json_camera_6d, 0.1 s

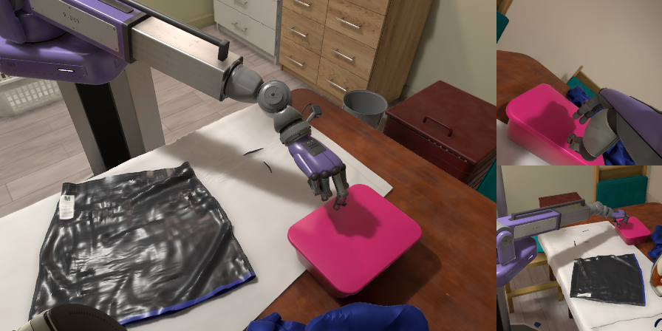R 169 66 760, 22 89 40, 53 24 -82, 26, tips 15 27 122, 24 69 123, 6 69 123, -9 31 77, -18 31 68. Camera 695, 0 -72 -69
{"arm": {"position": [0.169, 0.066, 0.760], "rotation": [0.823, -0.390, 0.414, 0.525, 0.243, -0.815], "gripper": 0.026, "thumb": [0.015, 0.027, 0.122], "index": [0.024, 0.069, 0.123], "middle": [0.006, 0.069, 0.123], "ring": [-0.009, 0.031, 0.077], "little": [-0.018, 0.031, 0.068]}}

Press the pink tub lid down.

{"arm": {"position": [0.156, 0.062, 0.779], "rotation": [0.835, -0.379, 0.399, 0.460, 0.082, -0.884], "gripper": 0.028, "thumb": [0.015, 0.026, 0.122], "index": [0.024, 0.069, 0.123], "middle": [0.006, 0.069, 0.123], "ring": [-0.009, 0.031, 0.077], "little": [-0.018, 0.032, 0.071]}}
